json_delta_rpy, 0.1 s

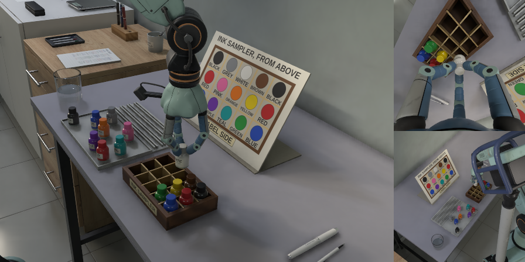R 538 17 863, 1 0 -100, 72 70 1, 15, tips 0 -16 146, 14 8 147, -13 7 147. Base. Camera 479 -731 1343, 10 86 -51, 100 -9 4

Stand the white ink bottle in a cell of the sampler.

{"arm": {"position": {"x": 0.2, "y": -0.1, "z": -9.9}, "rotation": {"roll": -0.2, "pitch": 0.1, "yaw": 0.0}, "grip": 0.00}}
